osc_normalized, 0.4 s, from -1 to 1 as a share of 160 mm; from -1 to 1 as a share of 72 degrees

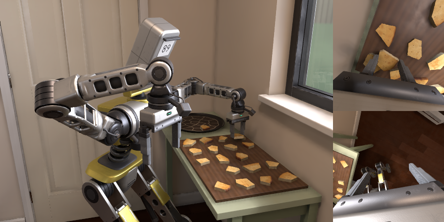R 357 -345 317, 0 0 -100, -13 -99 0, 110. L 310 466 63, 4 0 -100, -52 -85 -2, 55. Base. Camera 729 -940 650, -49 82 -31, 86 51 -2

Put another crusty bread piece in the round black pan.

[0.000, 0.000, 0.000, 0.000, 0.000, 0.000, -1.00, -0.316, 0.281, 0.001, -0.027, 0.001, 0.483, 0.04, 0.000, 0.000, 0.000]
